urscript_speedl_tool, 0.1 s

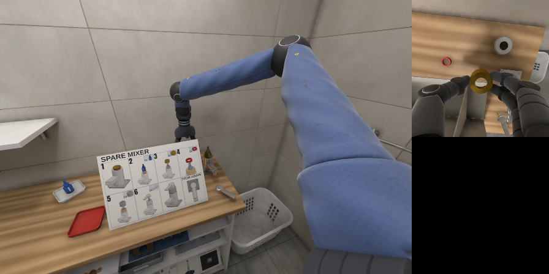R -112 489 706, 0 100 0, 93 0 37, 37, tips 0 -31 176, 15 29 178, -15 29 178. Base. Camera 615, 0 48 88, 100 0 0

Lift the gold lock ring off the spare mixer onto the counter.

speedl(in_tool([0.031, -0.084, 0.210, -0.02, 0.01, 0.11]), a=5)
rq_move(217)
set_thumb([0.000, 0.000, 0.000])
set_index([0.000, 0.000, 0.000])
set_middle([0.000, 0.000, 0.000])
set_base([0.000, 0.000, 0.00])
